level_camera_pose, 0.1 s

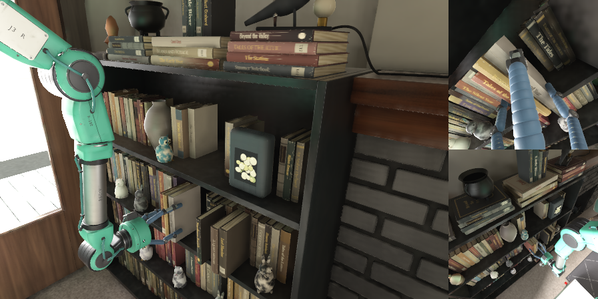R -179 604 892, 65 6 76, 76 -1 -65, 106. Camera 715, 0 36 93, 100 -1 0
R455651473565506576576499435106

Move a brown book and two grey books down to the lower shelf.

R460651479565504576576500435097
